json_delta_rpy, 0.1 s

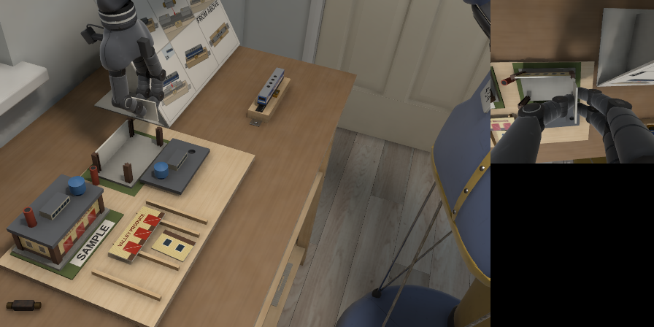R 773 -93 108, -11 -4 -99, -37 -92 8, 0, tips 0 -6 176, 15 13 178, -15 15 178. Camera 562 670 667, 0 -74 -67, -100 -6 6

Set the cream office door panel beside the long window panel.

{"arm": {"position": {"x": 1.3, "y": -1.0, "z": -3.2}}}
